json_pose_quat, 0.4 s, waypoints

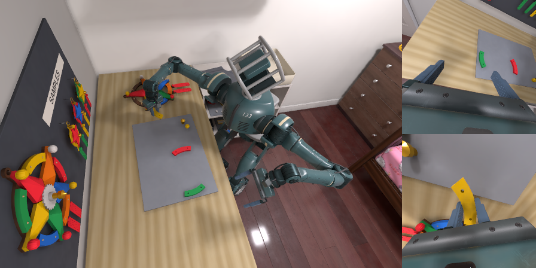R 367 -409 79, -1 1 -100, 100 4 -1, 28. L 413 294 213, 62 -45 -64, -49 -86 13, 110. Base. Camera 807 395 1077, -43 -40 -81, -73 68 5
{"right": {"position": [0.367, -0.409, 0.079], "rotation": [0.006, -0.692, -0.722, -0.001], "gripper": 0.028}, "left": {"position": [0.413, 0.294, 0.213], "rotation": [0.162, 0.882, -0.205, 0.392], "gripper": 0.110}, "base": [0.000, 0.000, 0.000]}

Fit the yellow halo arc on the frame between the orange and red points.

{"right": {"position": [0.342, -0.543, 0.079], "rotation": [0.002, -0.835, -0.550, 0.002], "gripper": 0.000}}
